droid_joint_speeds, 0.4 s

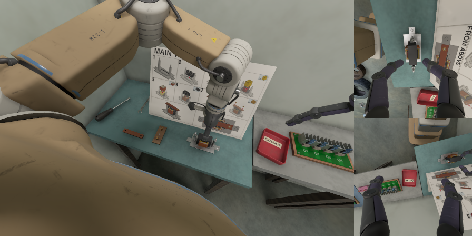R joints 136 15 -117 98 -70 41 79, 381 -169 1227, 0 0 -100, 0 100 0, 126, tips 0 -74 146, 0 74 147. L joints 101 4 -111 94 -69 9 15, 365 87 1028, 0 0 -100, 97 25 0, 42, tips 0 30 147, 0 -29 148. Torso joints 639. Base. Head 34 55. Camera 77 39 1497, 48 32 -82, 55 -83 0

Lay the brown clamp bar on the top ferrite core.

[0.00, 0.00, 0.00, 0.00, 0.00, 0.00, 0.00, 0.00, 0.000, 0.000, 0.000, 0.000, 0.000, 0.000, 0.00, 0.00, 0.00, 0.00, 0.00, 0.00, 0.00, 0.00, 0.000, 0.082, -0.007, 0.000, -0.085, -0.007, 0.000, 0.000, 0.000, 0.000, 0.00, 0.00]
